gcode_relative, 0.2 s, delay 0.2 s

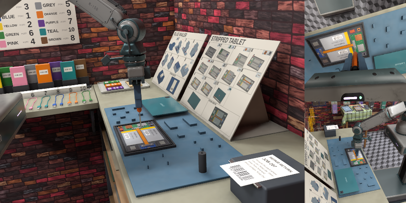R 520 162 94, 0 0 -100, 11 99 0, 15. Base. Camera 405 -747 359, 17 95 -28, 98 -19 -8

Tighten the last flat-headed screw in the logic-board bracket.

G91 G1 X-0.2 Y-0.4 Z-0.3 A-0.1 B0.0 C25.0 S0.0
